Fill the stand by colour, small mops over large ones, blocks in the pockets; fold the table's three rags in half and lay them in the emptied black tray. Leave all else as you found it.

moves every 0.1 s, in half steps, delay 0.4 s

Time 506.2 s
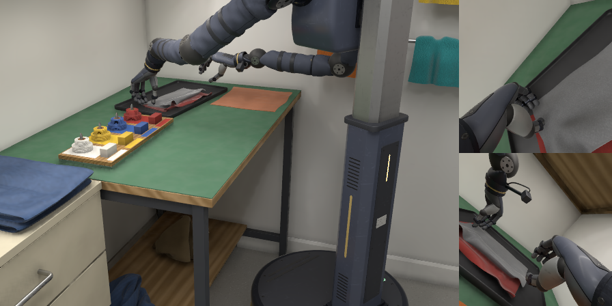C522 R478628758442576530427435523033t515523625i521570625m504571626r488571622l473573609e598605711 L426644728509599494581489443025t516471623i521431625m504431625r487432622l472431609e476580645

L503502497t500497500i500503500m500503500r500503500l500503500
L503502497498500499500t500497500i500503500r500503500l500503500
L503500497t500497499m500503500r500503500l500503500
L503498497501500502500t500496499i500503499m500503500r500503500l500503500
L502496499504500505500
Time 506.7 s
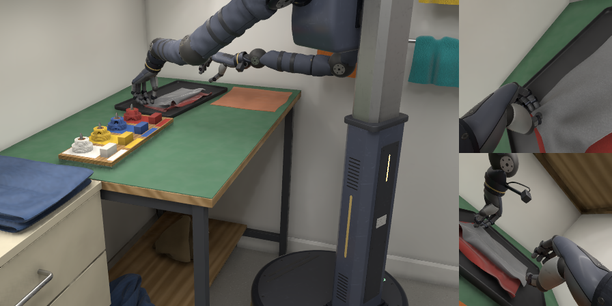C522 R478628758442576530427435523033t515523625i521570625m504571626r488571622l473573609e598605711 L427645727511599493581487443009t516461621i521438624m504436624r487436622l472434609e476580645

L502494499506500507500i500503500m500502500r500502500l500502500e493504481
L502494499506500507500
Lt500500501r500502500l500502500
Lt500502501i500501500
Lt500503502i500499501m500500501r500502500l500502500
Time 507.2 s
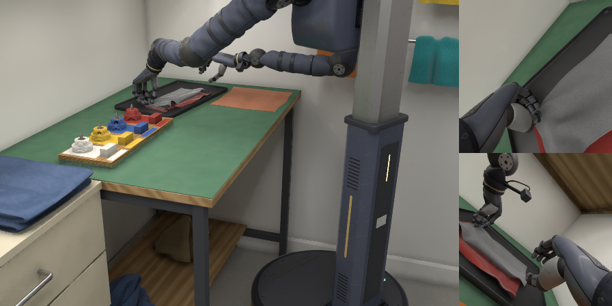C522 R478628758442576530427435523033t515523625i521570625m504571626r488571622l473573609e598605711 L428644726509599494581489443002t516457621i521441623m504439624r487440622l472439609e476581643

Lt499504502
Lt499504502r500502500
Lm500501500r500502500l500502500
hold
Lm500501500r500502500
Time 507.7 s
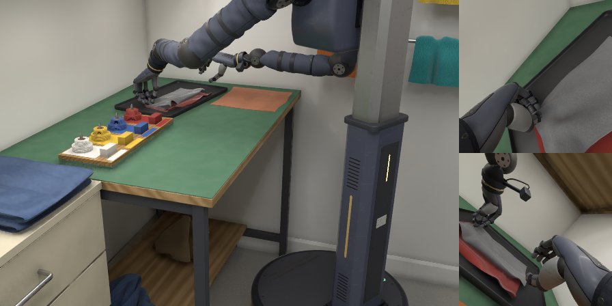C522 R478628758442576530427435523033t515523625i521570625m504571626r488571622l473573609e598605711 L428644726507600496582492443004t516459622i521441625m504440625r487443622l472441609e475582640

Lt500496499i500502500m500502500
L502500499501500502500t501491497i500505498m500503499
Lt501488496i500507498m500504499l500501500
L499500498501500502500
hold
Lt501492497i499506498m500502499r500501500l501501500
hold
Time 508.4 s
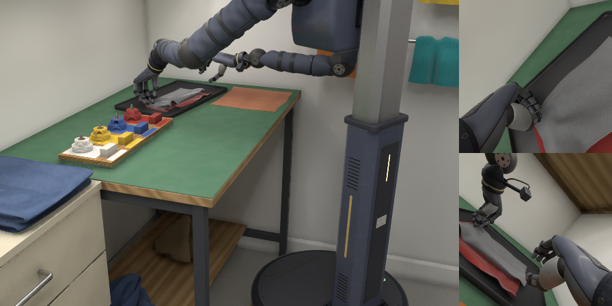C522 R478628758442576530427435523033t515523625i521570625m504571626r488571622l473573609e598605711 L428644726506600496582493443000t515458623i521443624m504443624r487446622l472444609e475582640

Ll500501500
Li500506498
hold
L500496500
L502490499502500501500
L504484499503500503500
L503484497503500503500
L504486499503500503500
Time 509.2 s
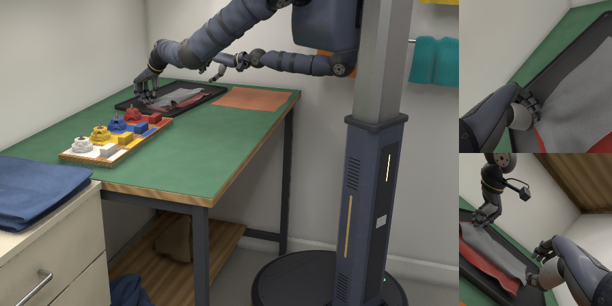C522 R478628758442576530427435523033t515523625i521570625m504571626r488571622l473573609e598605711 L428644726506600496582493443000t515457623i521444625m504445624r487447622l472446609e475582640

L502488499501500504500
L502488499501500504500
L502488499
L501494498501500502500
L500496500
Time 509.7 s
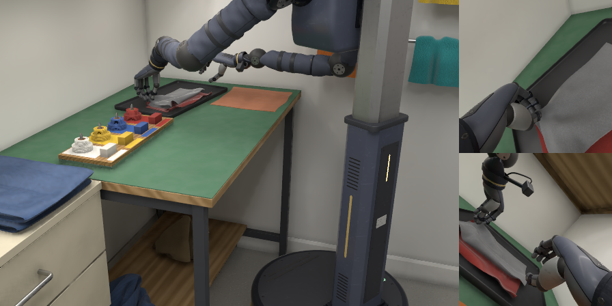C522 R478628758442576530427435523033t515523625i521570625m504571626r488571622l473573609e598605711 L428640726503600499582497443000t515457623i521444625m504445624r487447622l472446609e474583637

hold
hold
hold
hold
L506492498502500501500
L510486497504500505500
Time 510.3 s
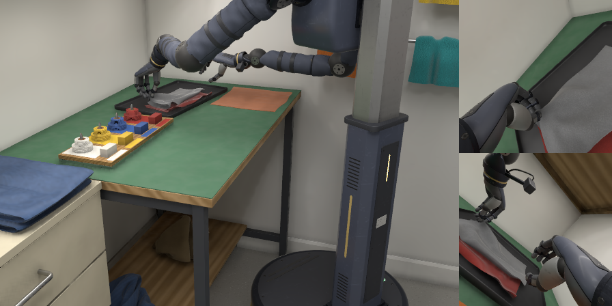C522 R478628758442576530427435523033t515523625i521570625m504571626r488571622l473573609e598605711 L428638726501600499582499443000t515457622i521444625m504445624r487447622l472446609e474583636

L512482497504500505500
L512482497504500505500
L512482497504500505500
L513484496504500505500
L515484496504500507500
L515486496504500507500
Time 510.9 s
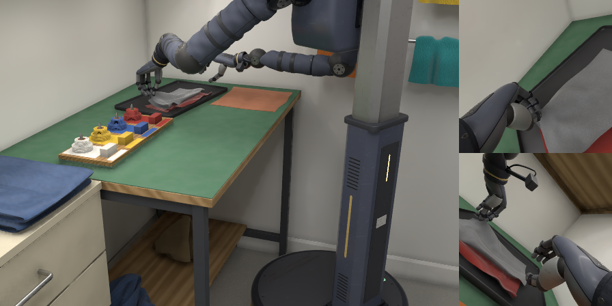C522 R478628758442576530427435523033t515523625i521570625m504571626r488571622l473573609e598605711 L430635726498600502582503443000t515457622i521444625m504445624r487447622l472446609e474584632

L514488498504500505500
L512490499503500503500
L510492497503500503500
L508494498
hold
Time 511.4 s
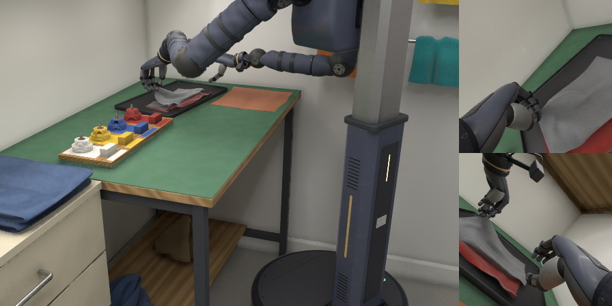C522 R478628758442576530427435523033t515523625i521570625m504571626r488571622l473573609e598605711 L433631725492600505582510443000t515457622i521443625m504445624r487447622l472446609e474586629

hold
hold
L508496500501500502500
L518494499
L522494496502500501500
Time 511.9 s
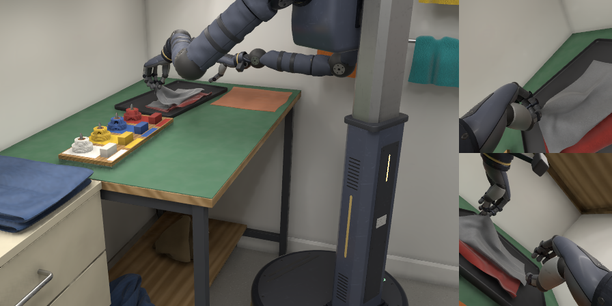C522 R478628758442576530427435523033t515523625i521570625m504571626r488571622l473573609e598605711 L435629724490599507581513443000t515457622i521443625m504445624r487447622l472446609e474587627

L522494496503500503500
L522494496
L524496495501500502500
L524496495503500503500
L524498495
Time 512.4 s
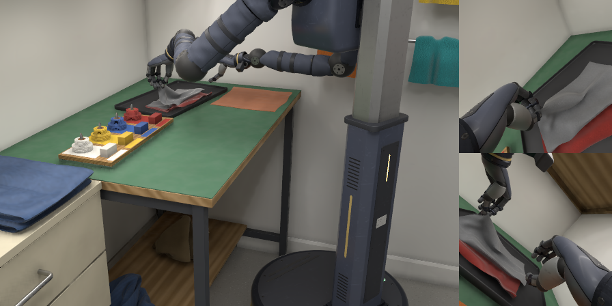C522 R478628758442576530427435523033t515523625i521570625m504571626r488571622l473573609e598605711 L439628724488599509581515443000t515457622i521443625m504445624r487447622l472446609e475588625

L522500496501500502500
L519502495501500502500
L517502495
L515500496501500502500
L512502499501500502500
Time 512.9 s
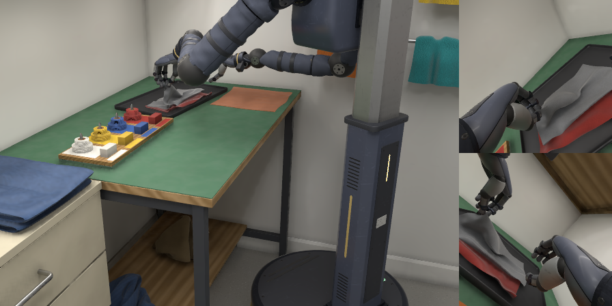C522 R478628758442576530427435523033t515523625i521570625m504571626r488571622l473573609e598605711 L445627723486598511581518444000t515457622i521443625m504445624r487447622l472446609e477590623

L510502499
hold
hold
hold
hold
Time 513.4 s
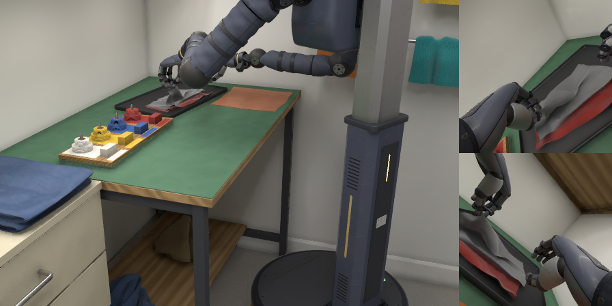C522 R478628758442576530427435523033t515523625i521570625m504571626r488571622l473573609e598605711 L449628722484598511580520444000t515457622i521443625m504445624r487447622l472446609e478592621

L508498500
L516496500499500498500e496498499
L520496498499500496500
L521494500497500497500
L525496499496500495500
L525496499496500495500
L525498499496500495500
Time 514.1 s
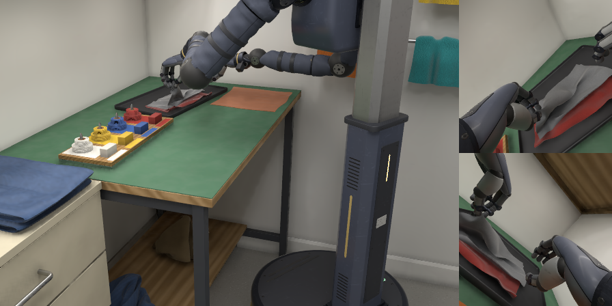C522 R478628758442576530427435523033t515523625i521570625m504571626r488571622l473573609e598606711 L452627722485598511580519444000t515457622i521443625m504445624r487447622l472446609e478592621

L525498501496500495500
L523500502
L523500500497500497500
L520502498497500497500
L518504499497500497500
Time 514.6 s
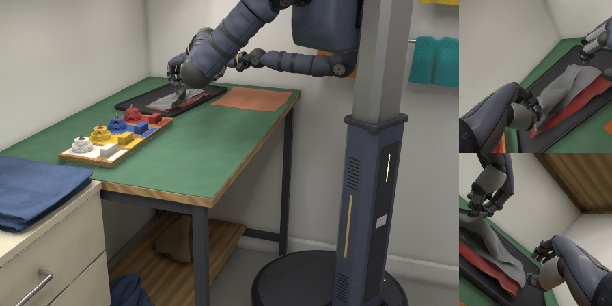C522 R478628758442576530427435523033t515523625i521570625m504571626r488571622l473573609e598606711 L458626721489599508581514443000t515457622i521443625m504445624r487447622l472446609e479592623

L516504500
L515502502499500498500
L513502501499500498500
L510502499499500498500
hold
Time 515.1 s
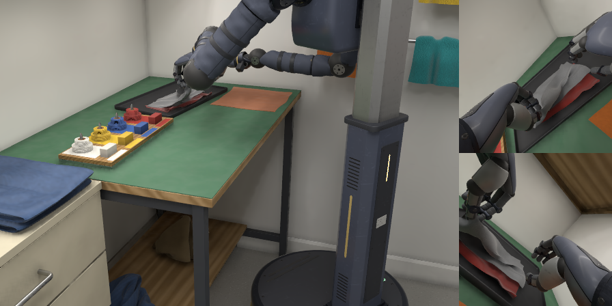C522 R478628758442576530427435523033t515523625i521570625m504571626r488571622l473573609e598606711 L463627721492600505582510443000t515457622i521443625m504445624r487447622l472446609e481594624

hold
hold
hold
L493504496500498500500
L484508494501496502500
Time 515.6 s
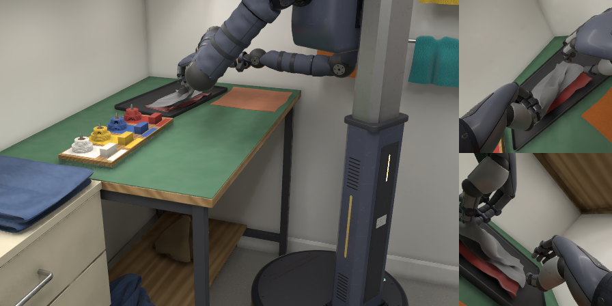C522 R478628758442576530427435523033t515523625i521570625m504571626r488571622l473573609e598606711 L466627721493600505582508443000t515457622i521443625m504445624r487447622l472446609e482594625

L477512492501494504500
L474512491503494503500
L473510491504494505500
L469508492504492507500
L467504495504490507500
L465502495504490505500
L465504495504492505500
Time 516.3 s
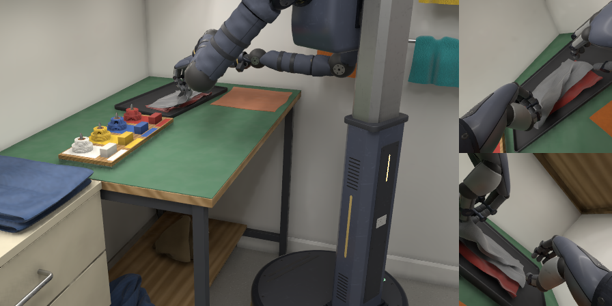C522 R478628758442576530427435523033t515523625i521570625m504571626r488571622l473573609e598606711 L461630720491599506584511447000t515457622i521443625m504445624r487447622l472446609e482595622

L466506497502492508500e494494500
L468506497502492508500
L468508497504492505500
L470510498504492505500
L475510499502492506500
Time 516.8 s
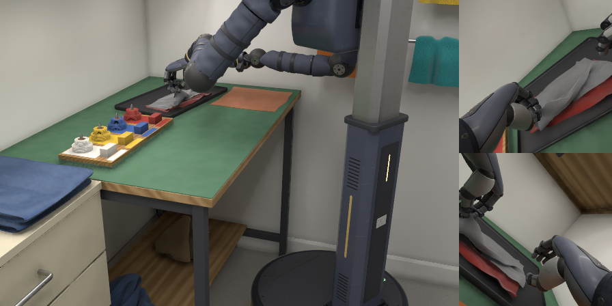C522 R478628758442576530427435523033t515523625i521570625m504571626r488571622l473573609e598605711 L452631718485598508587518454000t515457622i521443625m504445624r487447622l472446609e481594622

L479508500502494506500
L482506501501496504500
L485504500501496502500
L490502501
L496502499501498502500
